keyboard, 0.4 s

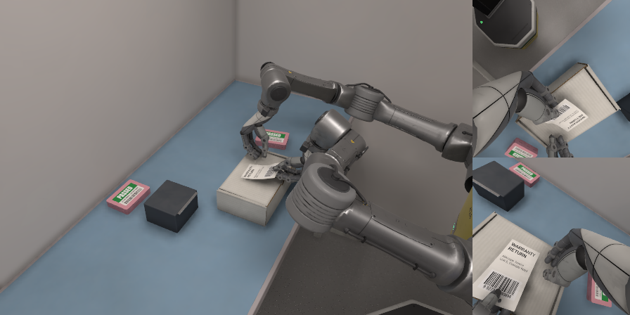R 78 777 1019, 28 92 -27, -83 38 42, 12, tips 16 36 134, 25 64 136, 6 65 135, -11 65 131. L 130 767 922, -76 47 44, -40 -88 25, 0, tips 17 -42 135, 25 -57 136, 6 -57 136, -11 -54 132. Base. Camera 884, 0 61 79, 100 0 0

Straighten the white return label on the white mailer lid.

R> f5 w1 x1 L> a11 r10 w5 thumb 1 -9 -3 index -1 5 -2 middle 0 4 -1
